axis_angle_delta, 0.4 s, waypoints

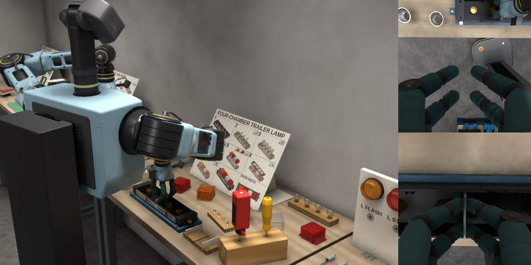R 417 102 906, -1 2 -100, -23 -97 -1, 0, tips 19 -6 131, 19 7 130, -19 7 130, -19 -7 130. L 330 265 1195, 0 -1 -100, -25 -97 1, 14, tips 19 15 131, 19 -15 131, -19 -14 131, -19 15 131. Base. Camera -641 -935 1666, 73 60 -33, 63 -77 -1

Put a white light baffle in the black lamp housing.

right position: 0.0 0.0 -0.8; rotation: 0.14 0.24 -0.96 0.1; gripper: 0.0; thumb: 0.0 1.4 -0.8; index: 0.0 -2.2 -1.3; middle: 0.0 -2.2 -1.2; ring: 0.0 2.1 -1.2
left position: 0.0 0.0 0.0; gripper: 1.4; thumb: 0.0 0.0 0.0; index: 0.0 0.0 0.0; middle: 0.0 -0.1 0.0; ring: 0.0 0.0 0.0
base: 0.0 0.0 0.0
